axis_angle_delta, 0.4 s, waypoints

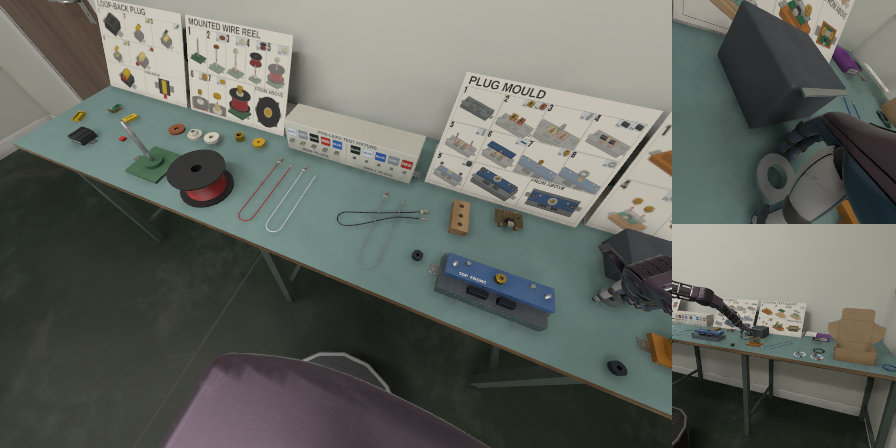R 540 -488 12, 0 0 -100, 50 -86 1, 57, tips 13 4 105, 20 74 106, 5 74 105, -8 33 56, -18 33 50. Base. Camera 115 25 601, 51 22 -83, 40 -92 0

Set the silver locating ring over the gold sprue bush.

position: 0.0 0.0 -0.1; rotation: 0.76 0.33 0.56 0.1; gripper: 4.6; thumb: 0.0 0.6 0.0; index: 0.0 -0.6 0.0; middle: 0.0 -0.7 0.0; ring: 0.0 0.0 -0.1; little: 0.0 0.0 0.0
base: 0.0 0.0 0.0
